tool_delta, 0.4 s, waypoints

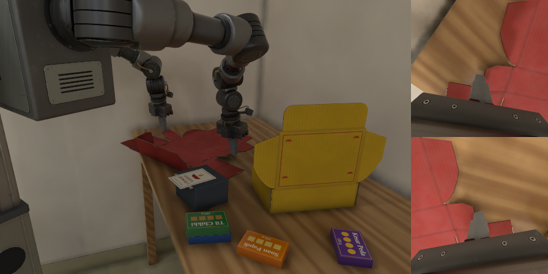R 108 433 1049, 13 98 12, 73 -1 -68, 0. L -190 432 1324, 10 99 13, 73 1 -68, 0. Base. Camera 475, 0 34 94, 100 0 0

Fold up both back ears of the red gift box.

R508458460502500500501 L504542470499500499501 B500500500
